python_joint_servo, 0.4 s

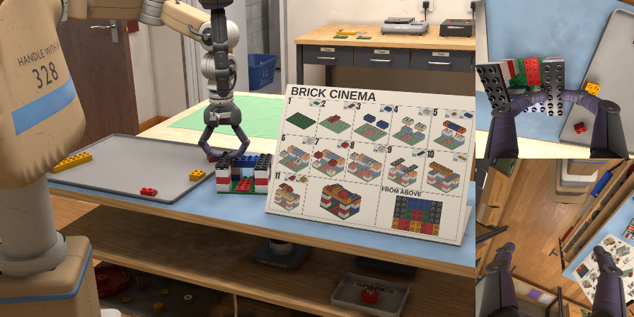R joints 137 14 -110 91 -84 45 71, 375 -163 410, 0 0 -100, 0 100 0, 126, tips 0 -74 146, 0 74 147. L joints 81 50 -103 90 -70 -6 116, 382 380 72, 0 0 -100, -97 24 0, 17, tips 0 17 130, 0 -17 130. Torso joints 636. Base. Camera 361 -989 594, 4 93 -36, 100 -6 -5
right.servo_j([2.385, 0.241, -1.914, 1.583, -1.462, 0.777, 1.245])
right.gripper.move(0.126)
right.move_thumb(0.000, -0.074, 0.146)
right.move_index(0.000, 0.074, 0.147)
left.servo_j([1.419, 0.878, -1.804, 1.577, -1.214, -0.107, 2.018])
left.gripper.move(0.017)
left.move_thumb(0.000, 0.017, 0.130)
left.move_index(0.000, -0.017, 0.130)
torso.move(0.636)
base.move(0.000, 0.000, 0.000)

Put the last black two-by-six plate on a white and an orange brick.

right.servo_j([2.384, 0.236, -1.917, 1.575, -1.462, 0.779, 1.240])
left.servo_j([1.377, 0.862, -1.812, 1.527, -1.170, -0.116, 1.982])
left.gripper.move(0.003)
left.move_thumb(0.000, 0.012, 0.127)
left.move_index(0.000, -0.009, 0.127)
